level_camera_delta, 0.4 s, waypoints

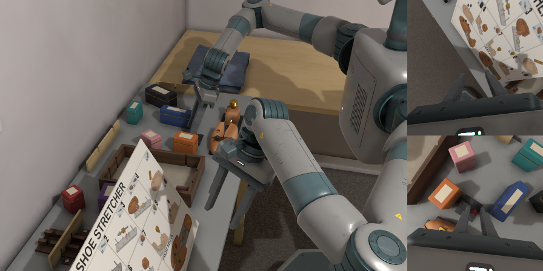R -21 867 1355, -29 96 -6, -19 0 98, 29. L 57 713 759, -29 95 -6, -77 -20 61, 60. Base. Camera 905, 1 55 83, 100 -2 0

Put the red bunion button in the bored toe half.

R501480500500500500471 L500500500
